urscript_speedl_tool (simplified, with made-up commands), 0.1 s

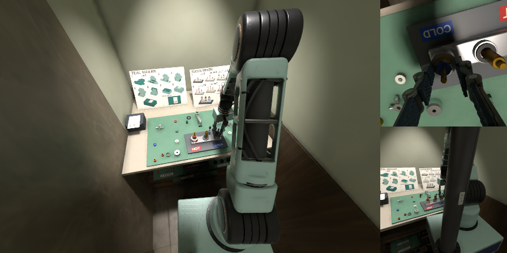R 174 617 497, 0 100 1, -98 0 -20, 36. Base. Camera 713, 0 75 66, 100 0 0

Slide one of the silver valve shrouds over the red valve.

speedl(in_tool([-0.003, 0.000, -0.107, -0.01, 0.04, 0.01]), a=5)
rq_move(188)
set_base([0.000, 0.000, 0.00])
